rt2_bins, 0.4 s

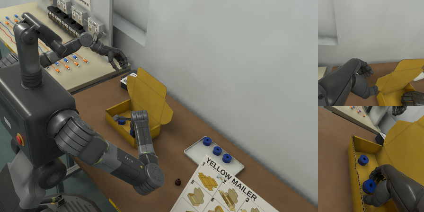R 439 -41 24, 0 0 -100, 66 75 0, 54, tips 15 12 125, 21 81 126, 4 81 125, -12 82 122, -28 83 110. L 548 211 223, -1 -77 -64, -100 1 0, 36, tips 15 -21 125, 21 -72 125, 4 -72 125, -13 -73 122, -27 -74 109. Base. Camera -322 -838 1171, 57 49 -66, 73 -68 12

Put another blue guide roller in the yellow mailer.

0 129 124 168 128 128 126 111 128 128 128 128 128 128 128 128 128 128 128 128 128 128 128 128 128 128 128 128 128 159 128 128 128 128 128 128 128 128 128 128 128 128 128 128 128 128 128 128
